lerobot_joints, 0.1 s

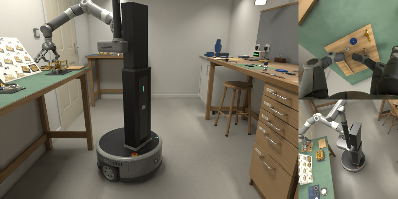R joints 4 59 42 79 -59 66 -56, 669 249 941, 1 3 -100, 10 99 3, 19, tips 0 -22 158, 30 124 157, 0 20 160, -30 125 157. Torso joints 841. Base. Camera -1026 1202 1130, 53 -79 -30, -83 -56 0
{"j1.pos": 3.6, "j2.pos": 59.2, "j3.pos": 41.8, "j4.pos": 78.7, "j5.pos": -59.2, "j6.pos": 66.3, "j7.pos": -56.2, "grip.pos": 12, "thumb_x.pos": 0.0, "thumb_y.pos": -22.0, "thumb_z.pos": 157.7, "index_x.pos": 30.3, "index_y.pos": 124.4, "index_z.pos": 157.1, "middle_x.pos": 0.0, "middle_y.pos": 19.9, "middle_z.pos": 159.9, "ring_x.pos": -30.3, "ring_y.pos": 124.9, "ring_z.pos": 156.8, "t1.pos": 841.4, "forward.pos": 0.0, "left.pos": 0.0, "turn_left.pos": 0.0}

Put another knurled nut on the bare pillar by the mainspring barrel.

{"j1.pos": 3.6, "j2.pos": 59.4, "j3.pos": 41.7, "j4.pos": 78.8, "j5.pos": -59.2, "j6.pos": 65.9, "j7.pos": -56.0, "grip.pos": 12, "thumb_x.pos": 0.0, "thumb_y.pos": -21.9, "thumb_z.pos": 157.8, "index_x.pos": 30.3, "index_y.pos": 124.2, "index_z.pos": 157.1, "middle_x.pos": 0.0, "middle_y.pos": 19.2, "middle_z.pos": 159.7, "ring_x.pos": -30.3, "ring_y.pos": 125.0, "ring_z.pos": 156.5, "t1.pos": 841.3, "forward.pos": 0.0, "left.pos": 0.0, "turn_left.pos": 0.0}
